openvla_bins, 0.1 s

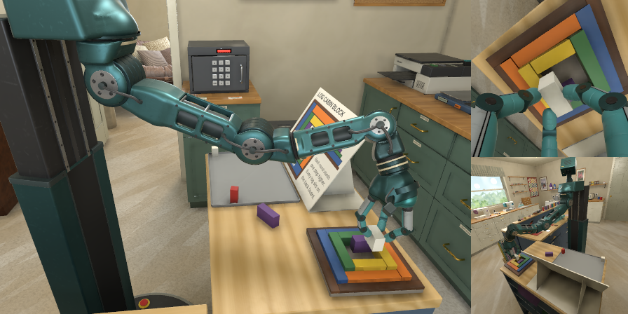R 333 170 737, -3 88 47, -52 -41 75, 27, tips 0 -20 151, 24 14 152, -16 9 152. Base. Camera 589, 0 -89 -46

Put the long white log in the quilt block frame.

128 128 128 128 129 128 21 128 128 128 128 128 128 128 128 128 128 128 128
